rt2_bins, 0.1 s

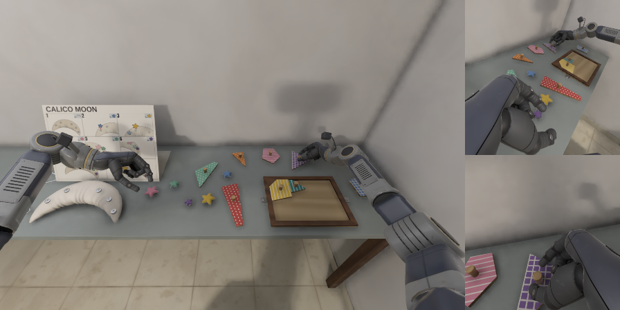R 753 -306 793, 27 64 -72, 92 -40 0, 17, tips 15 25 124, 15 69 126, 6 44 74, -10 40 66, -21 39 59. L 481 262 931, -47 -62 -63, -80 60 0, 17, tips 15 -24 124, 15 -69 125, 6 -44 74, -10 -40 66, -22 -39 59. Base. Head 0 41. Camera 118 0 1359, 75 0 -66, 0 -100 0

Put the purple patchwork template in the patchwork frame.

0 129 128 127 128 128 128 210 128 128 128 128 128 128 128 128 128 128 128 128 128 128 128 128 128 128 128 128 128 211 128 128 128 128 128 128 128 128 128 128 128 128 128 128 128 128 128 128 128 128
